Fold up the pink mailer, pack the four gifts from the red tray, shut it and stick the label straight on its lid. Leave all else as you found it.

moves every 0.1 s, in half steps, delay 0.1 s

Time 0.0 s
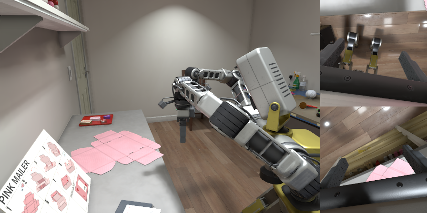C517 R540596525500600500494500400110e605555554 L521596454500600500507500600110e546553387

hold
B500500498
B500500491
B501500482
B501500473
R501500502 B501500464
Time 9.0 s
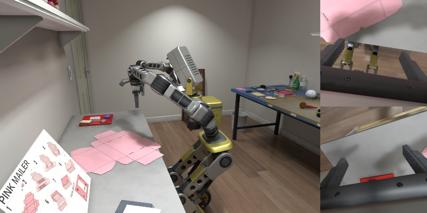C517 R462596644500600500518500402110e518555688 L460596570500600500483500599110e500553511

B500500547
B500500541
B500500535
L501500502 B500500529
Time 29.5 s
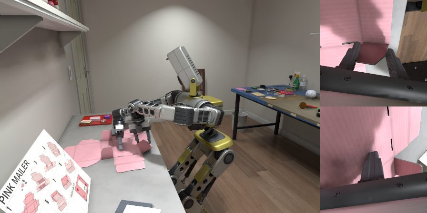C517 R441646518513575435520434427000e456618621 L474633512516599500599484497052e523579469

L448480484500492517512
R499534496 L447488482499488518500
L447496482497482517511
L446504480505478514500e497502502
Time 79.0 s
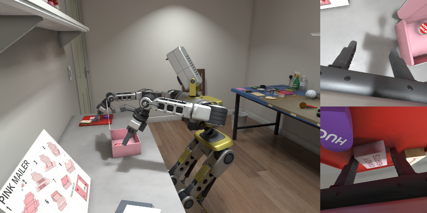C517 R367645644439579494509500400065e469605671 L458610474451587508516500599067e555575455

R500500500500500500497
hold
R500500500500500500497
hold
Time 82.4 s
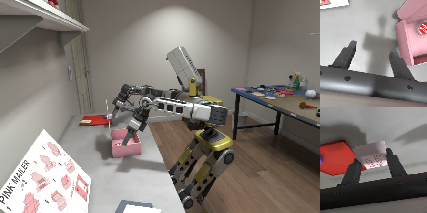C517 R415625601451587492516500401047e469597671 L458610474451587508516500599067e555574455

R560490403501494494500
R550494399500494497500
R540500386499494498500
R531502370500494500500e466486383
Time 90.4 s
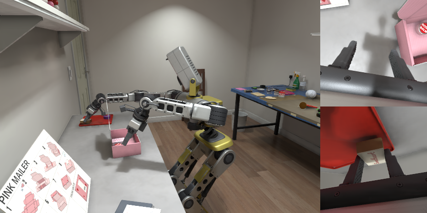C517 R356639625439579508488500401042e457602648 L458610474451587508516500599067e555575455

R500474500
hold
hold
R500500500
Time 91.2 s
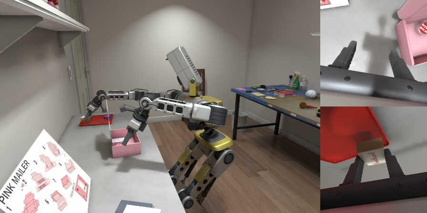C517 R361634622440580507489500401042e457600649 L458610474451587508516500599067e555575455

R599478452498494491500
R606478449500494490500
R610476446500492490500
R612476443500490490500
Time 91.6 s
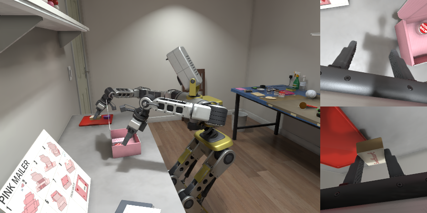C517 R382629611444583504494501400042e461599659 L458610474451587508516500599067e555575455

R614476439499490488500
R613478437500490490500
R609480435498490491500
R602484430500488493500
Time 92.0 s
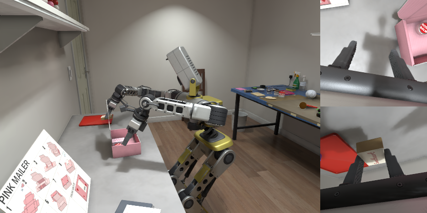C517 R406624598449586500502501400042e462597661 L458610474451587508516500599067e555575455

R597488426500488493500
R587492423499486496500
R575496420500484497500
R564498408500480497500e479484431
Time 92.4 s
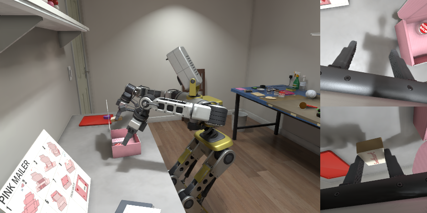C517 R426622581453588494512500401042e459595654 L458610474451587508516500599067e555575455

R558500397499478498500
R554500391500482500500
R550500389500488500500
R549502377
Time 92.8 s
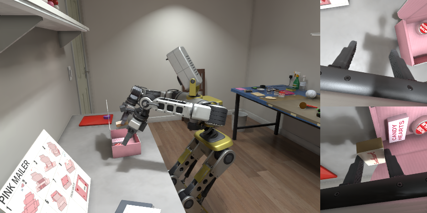C517 R438622559454588489525501403042e455592637 L458610474451587508516500599067e555575455

R548504366e511468370
R546506364e524468371
R542506375e533484379
R530512403e531496407
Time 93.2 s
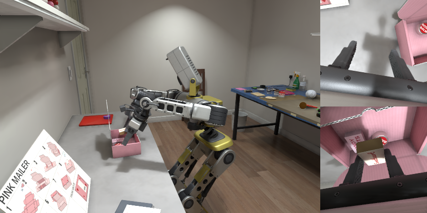C517 R447622534455588488526501404042e456587610 L458610474451587508516500599067e555574455

R517518435
R507542470
R501568492
R500572500
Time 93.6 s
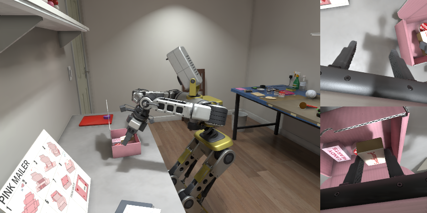C517 R451630519455588488526500403042e461588595 L458610474451587508516500599067e555574455

R500562500
R500546500
R498530501
R498514501
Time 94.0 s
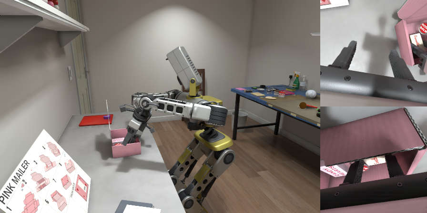C517 R451642519455588488526500404042e460595596 L458610474451587508516500599067e555575455

hold
R500506500
hold
R500500500500500500500
hold
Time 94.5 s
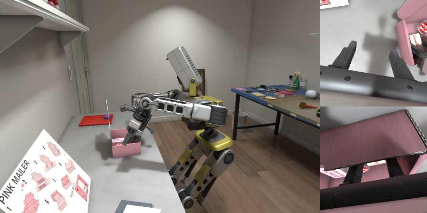C517 R451642519454588487526500404042e460595596 L458610474451587508516500599067e555575455

hold
hold
R500500500500500500508
hold
hold
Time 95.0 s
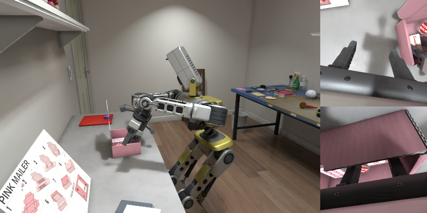C517 R451642519454588487526500404050e460595596 L458610474451587508516500599067e555575455

R500486500500500497500
R498466501
R500444503
R499432506502500499500
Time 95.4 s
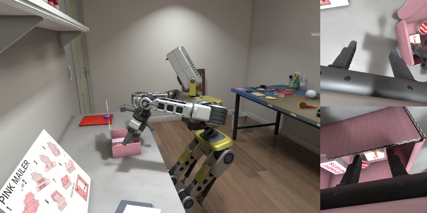C517 R451638519455588487526500404050e460593596 L458610474451587508516500599067e555575455

R490442530502500493500
R479466563502500486500
R466482599505500479500
R459488622507500475500
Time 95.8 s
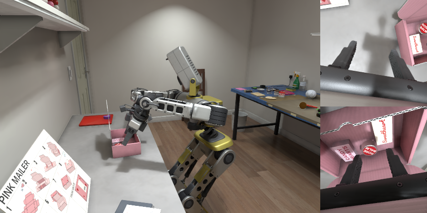C517 R448627528461591489527499404050e458588602 L458610474451587508516500599067e555575455

R456492632507500480500
R455496630505500484509
R453500622504510489500
R450504611504522495516
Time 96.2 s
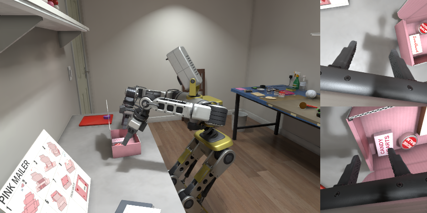C517 R439625556474596492526499403059e454590627 L458610474451587508516500599067e555575455

R449506602503536500500
R448506601501546502500
R446506602500544500500
R447508604502538499500
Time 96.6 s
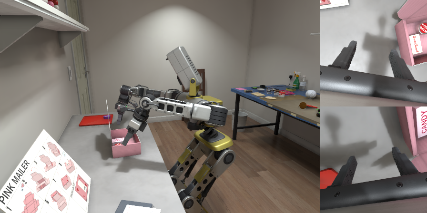C517 R428626579474597500498500400071e456592645 L458610474451587508516500599067e555575455

R444510609502532499500
R439510612500528500500
R437510616500526500500
R437512616501526502500
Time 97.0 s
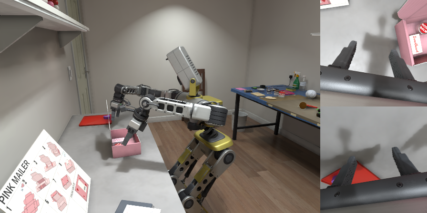C517 R416628603475597506475500403071e461594659 L458610474451587508516500599067e555575455

R437514616501524502500
R438514615500522500500
R437514611500520500500
R440512604501520502500
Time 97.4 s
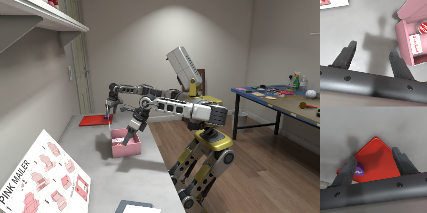C517 R402631628477597510458500409071e467596668 L458610474451587508516500599067e555575455

R447512596501518502500
R452512587501516502500
R459510575501514502500
R466506558500512500500
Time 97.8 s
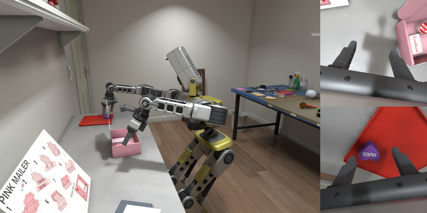C517 R393634647478597513448500415071e468597670 L458610474451587508516500599067e555575455

R479502535
R491500512501502502500
R498500501
hold
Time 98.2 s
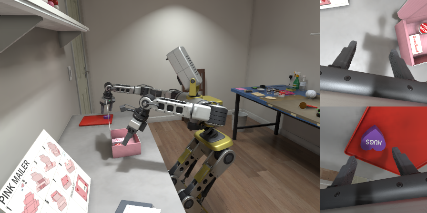C517 R388635655479597515443500418071e467596668 L458610474451587508516500599067e555575455

R500502500
R500522497
R499548496
R499552498
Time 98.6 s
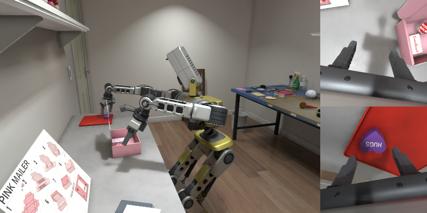C517 R388638655479597515443500418071e467597669 L458610474451587508516500599067e555575455

R500540500
R500522500
R500510500
hold
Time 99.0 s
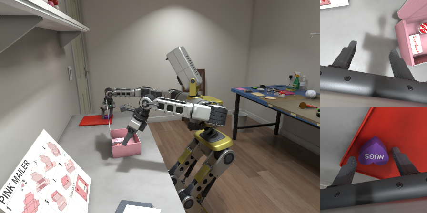C517 R388645655479597515443500418071e467600669 L458610474451587508516500599067e555575455

R500500500500500500477
hold
hold
hold
